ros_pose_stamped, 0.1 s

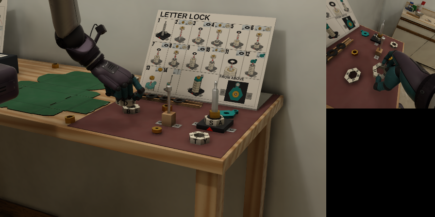R 356 -282 66, 38 -1 -93, -4 -100 -1, 27, tips 17 18 107, 16 76 108, 6 45 64, -10 43 57, -22 42 52. Base. Camera -751 -866 465, 87 37 -32, 39 -92 1
pose: {position: {x: 0.3563, y: -0.2820, z: 0.0663}, orientation: {x: 0.981, y: -0.019, z: 0.192, w: 0.001}}
gripper: {position: 0.0274}
thumb: {thumb_x: 0.0168, thumb_y: 0.0179, thumb_z: 0.1072}
index: {index_x: 0.0161, index_y: 0.0761, index_z: 0.1079}
middle: {middle_x: 0.0064, middle_y: 0.0446, middle_z: 0.0639}
ring: {ring_x: -0.0098, ring_y: 0.0426, ring_z: 0.0569}
little: {little_x: -0.0221, little_y: 0.0419, little_z: 0.0518}
base: {forward: 0.0000, left: 0.0000, turn_left: 0.000}

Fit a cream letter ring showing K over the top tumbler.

pose: {position: {x: 0.3646, y: -0.3175, z: 0.0999}, orientation: {x: 0.977, y: 0.093, z: 0.193, w: -0.018}}
gripper: {position: 0.0127}
thumb: {thumb_x: 0.0158, thumb_y: 0.0269, thumb_z: 0.1052}
index: {index_x: 0.0173, index_y: 0.0667, index_z: 0.1049}
middle: {middle_x: 0.0064, middle_y: 0.0455, middle_z: 0.0631}
ring: {ring_x: -0.0099, ring_y: 0.0431, ring_z: 0.0563}
little: {little_x: -0.0211, little_y: 0.0419, little_z: 0.0509}
base: {forward: 0.0001, left: 0.0002, turn_left: 0.000}
